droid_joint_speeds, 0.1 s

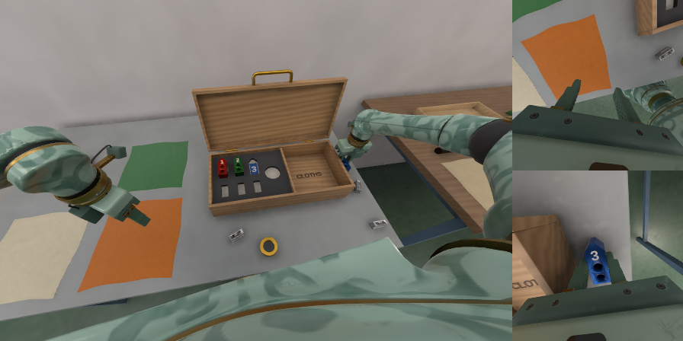R joints 74 61 -100 70 109 -71 34, 465 -483 27, 0 1 -100, -8 -100 -1, 32. L joints 112 57 -119 134 -118 88 -167, 337 230 202, 0 0 -100, -58 -81 0, 60. Torso joints 388. Base. Head -14 54. Camera 120 -18 594, 56 -14 -81, -25 -97 0

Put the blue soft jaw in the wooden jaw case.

[0.14, 0.15, 0.00, 0.26, 0.00, -0.16, 0.17, 1.00, 0.00, 0.01, 0.00, 0.01, -0.01, 0.00, 0.00, 0.46, 0.000, 0.000, 0.000, 0.00, 0.00, 0.00]
